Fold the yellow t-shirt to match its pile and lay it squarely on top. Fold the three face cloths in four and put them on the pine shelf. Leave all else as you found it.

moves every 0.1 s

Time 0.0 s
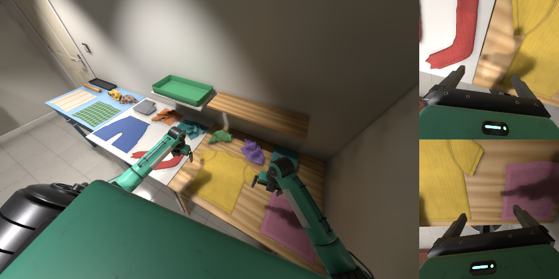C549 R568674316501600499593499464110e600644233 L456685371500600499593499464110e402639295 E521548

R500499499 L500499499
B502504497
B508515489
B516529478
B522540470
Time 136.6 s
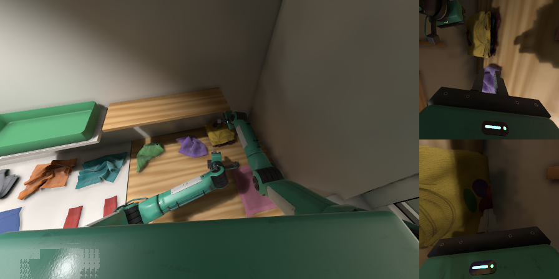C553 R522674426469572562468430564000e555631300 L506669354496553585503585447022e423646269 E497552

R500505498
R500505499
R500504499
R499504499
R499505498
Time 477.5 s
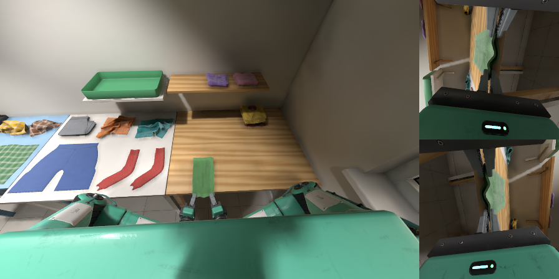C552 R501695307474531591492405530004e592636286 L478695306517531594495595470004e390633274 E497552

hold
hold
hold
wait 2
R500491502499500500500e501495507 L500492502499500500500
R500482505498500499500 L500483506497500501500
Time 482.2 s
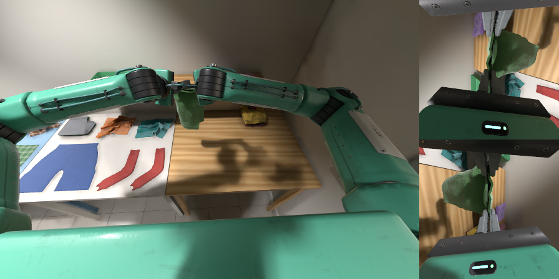C553 R487581378477557579485418555004e590566330 L464581377515557581490582444004e368557303 E497552

R501499498
hold
hold
hold
B502500500
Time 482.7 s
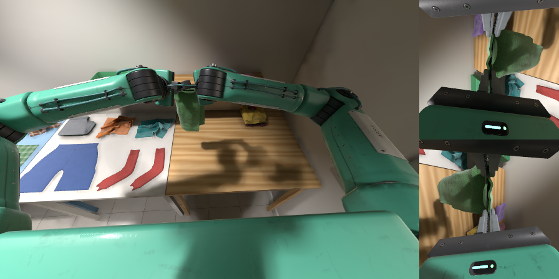C553 R487581378477557579485418555004e590566330 L464581377515557581490582444004e368557304 E497552

B509502500
B521504500
B533506499
B541508499
B543508500
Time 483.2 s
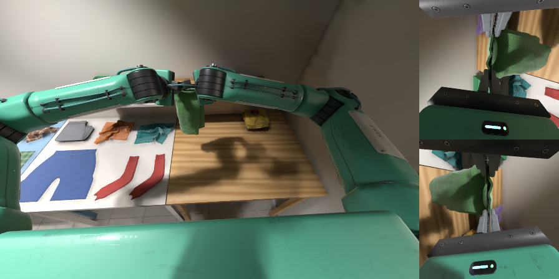C552 R487581379477557579485418555004e590567331 L464581378515557581490582444004e368558305 E497552

B541507500
B534506500
B522505499
B510502499
hold
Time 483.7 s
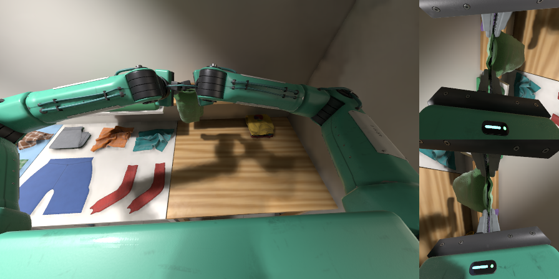C553 R487581376477557579484418555004e591566328 L465581376515557581490582444004e368557302 E497552

hold
hold
hold
hold
L500500500
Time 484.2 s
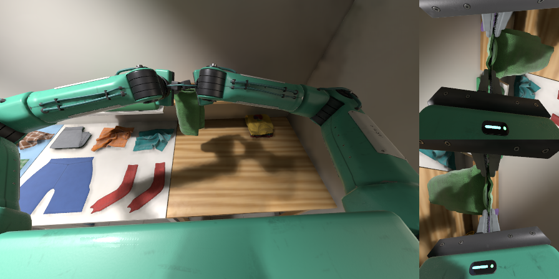C553 R487581378477557579485418555004e590566330 L464581377515557581490582444004e368557303 E497552

hold
hold
hold
hold
hold
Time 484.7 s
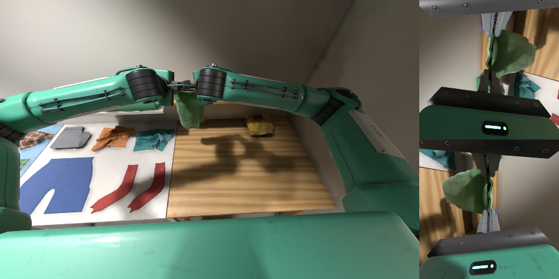C553 R487580378477557579485418555004e590566330 L464581377515557581490582444004e368557304 E497552

hold
hold
hold
hold
hold
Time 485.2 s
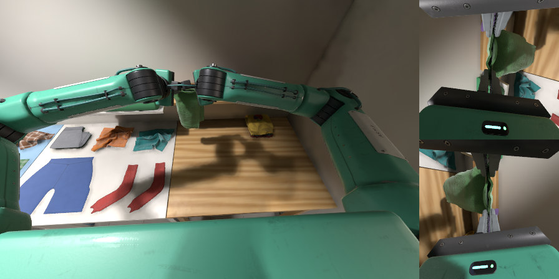C553 R487581378477557579485418555004e590566330 L464581377515557581490582444004e368557304 E497552

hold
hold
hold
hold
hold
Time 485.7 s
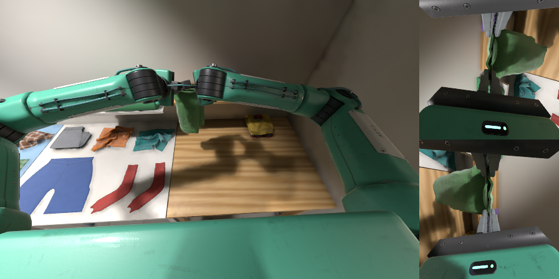C553 R487581378477557579485418555004e590566330 L464581377515557581490582444004e368557304 E497552

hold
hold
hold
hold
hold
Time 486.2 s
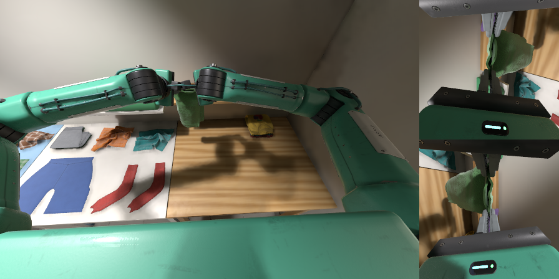C553 R487581378477557579485418555004e590566330 L464581377515557581490582444004e368557304 E497552

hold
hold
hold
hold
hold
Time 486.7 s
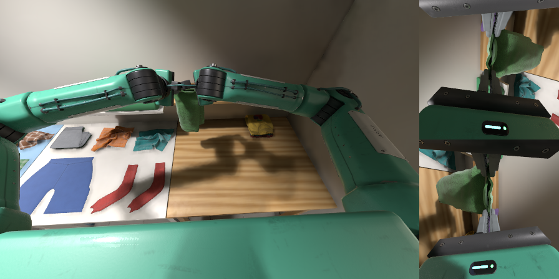C553 R487581378477557579485418555004e590566330 L464581377515557581490582444004e368557304 E497552

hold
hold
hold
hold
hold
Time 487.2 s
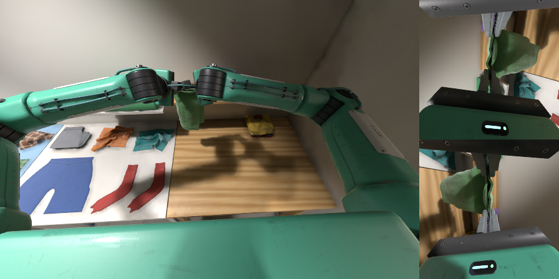C553 R487581378477557579485418555004e590566330 L464581377515557581490582444004e368557304 E497552

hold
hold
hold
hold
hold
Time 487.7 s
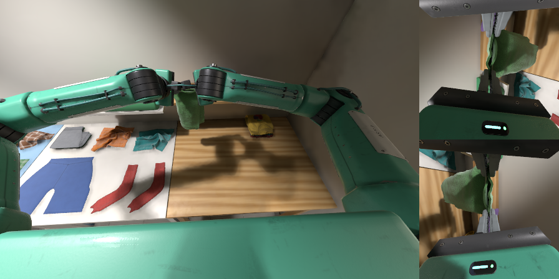C553 R487581378477557579485418555004e590566330 L464581377515557581490582444004e368557304 E497552

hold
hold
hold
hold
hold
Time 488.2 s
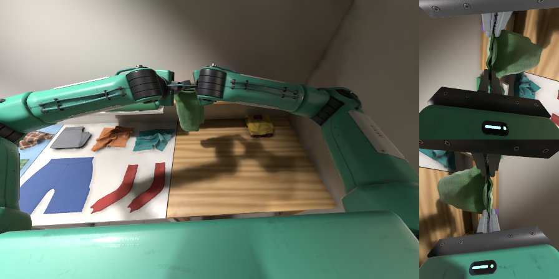C553 R487581378477557579485418555004e590566330 L464581377515557581490582444004e368557304 E497552

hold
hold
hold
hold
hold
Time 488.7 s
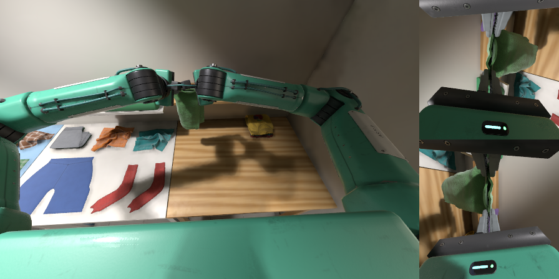C553 R487581378477557579485418555004e590566330 L464581377515557581490582444004e368557304 E497552

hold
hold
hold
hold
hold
